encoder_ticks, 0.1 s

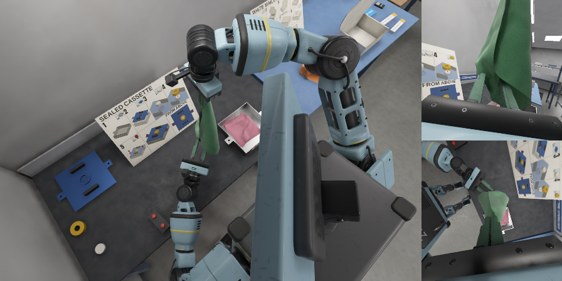R joints 146 7 -116 72 140 -91 149, 437 -27 494, 0 0 -100, 100 -8 0, 2. L joints 17 21 -38 108 133 -14 -108, 428 -9 211, 54 -80 27, -83 -56 -1, 27. Torso joints 513. Base. Camera 114 231 1089, 31 -29 -91, -65 -76 2
3712,2125,729,2866,3641,1008,3745,2,2245,2286,1617,3274,3560,1884,819,27,513,0,0,2048

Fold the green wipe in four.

3712,2125,729,2866,3641,1008,3745,0,2245,2286,1617,3274,3560,1884,819,27,513,0,0,2048
